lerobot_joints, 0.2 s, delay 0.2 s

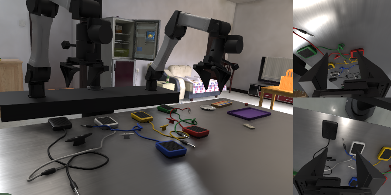R joints 19 10 98 73 90 11, 313 -203 955, -2 -1 -100, -15 99 -1, 75. L joints -5 29 74 75 71 -99, 477 323 947, 7 -32 -95, 99 -5 9, 75. Camera 1053 -434 1088, -80 57 -22, 57 82 7
{"right_j1.pos": 19.3, "right_j2.pos": 10.4, "right_j3.pos": 98.1, "right_j4.pos": 72.8, "right_j5.pos": 90.2, "right_j6.pos": 10.8, "right_grip.pos": 100, "left_j1.pos": -5.0, "left_j2.pos": 29.0, "left_j3.pos": 73.7, "left_j4.pos": 74.9, "left_j5.pos": 71.2, "left_j6.pos": -98.6, "left_grip.pos": 100}

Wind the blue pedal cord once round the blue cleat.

{"right_j1.pos": 19.3, "right_j2.pos": 10.4, "right_j3.pos": 98.1, "right_j4.pos": 73.7, "right_j5.pos": 90.2, "right_j6.pos": 10.8, "right_grip.pos": 100, "left_j1.pos": -5.0, "left_j2.pos": 29.0, "left_j3.pos": 73.7, "left_j4.pos": 74.9, "left_j5.pos": 71.2, "left_j6.pos": -98.6, "left_grip.pos": 100}
